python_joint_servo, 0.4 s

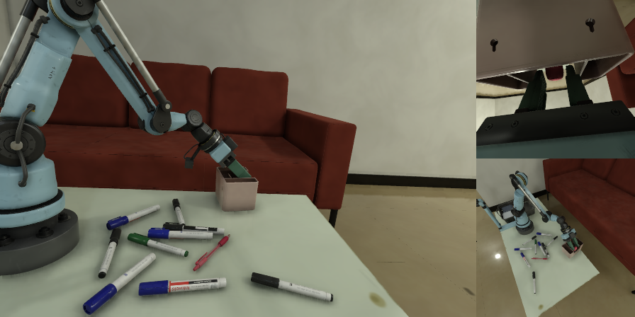R joints -38 25 145 -26 51 38, 427 238 83, 71 11 -70, -16 99 0, 33. Camera 336 -458 320, 10 96 -26, 99 -8 7
arm.servo_j([-0.661, 0.433, 2.529, -0.461, 0.891, 0.666])
arm.gripper.move(0.033)

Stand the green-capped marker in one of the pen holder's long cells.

arm.servo_j([-0.662, 0.232, 2.351, -0.464, 0.954, 0.675])
arm.gripper.move(0.030)
